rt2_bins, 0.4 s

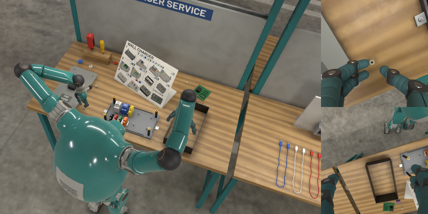R 286 -338 413, 0 0 -100, 0 100 0, 126, tips 0 -75 146, 12 74 147, -12 74 147. L 262 338 66, 0 -1 -100, -27 -96 1, 19, tips 0 18 145, 12 -18 146, -12 -17 146. Base. Camera -531 -615 1737, 52 26 -81, 54 -84 8

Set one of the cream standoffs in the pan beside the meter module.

0 128 128 128 128 128 128 0 128 128 128 128 128 128 128 128 128 127 129 123 128 128 128 214 128 128 128 128 128 128 128 128 128 128 128 128
